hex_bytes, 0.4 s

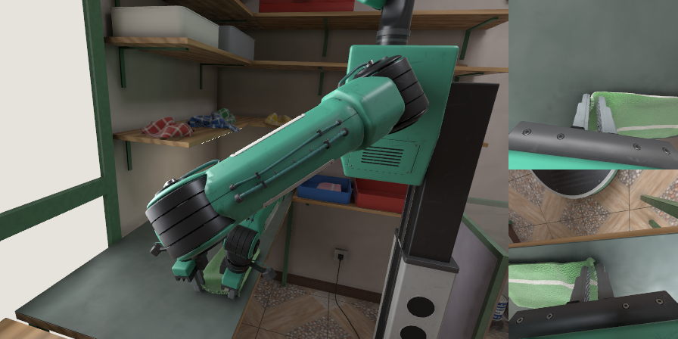R -31 569 682, -9 96 28, -28 24 -93, 12. L -134 570 708, 22 96 17, 26 -23 94, 12. Base. Camera 1387, 1 28 96, 100 -5 0

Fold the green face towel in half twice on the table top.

7FE7EC8078058077FCED47F881A8137F2811805ED8800800800
